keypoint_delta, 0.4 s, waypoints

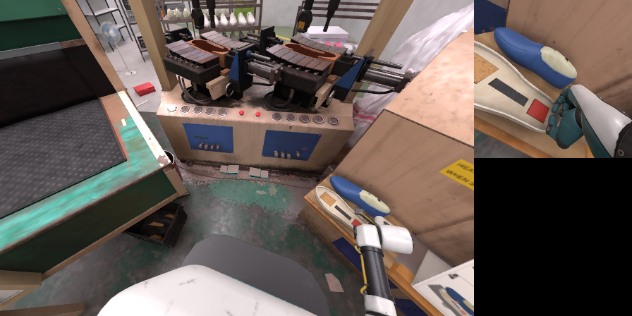R 548 728 188, 0 100 0, 80 0 60, 0, tips 17 37 107, 19 57 108, 6 43 74, -10 40 66, -21 39 60. Base. Head 19 50. Camera 1478, -1 78 63, 100 1 0

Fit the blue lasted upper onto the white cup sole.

R489491515500499500500499500t500500500i499500500m500500499r500500500l501500499 B500500500
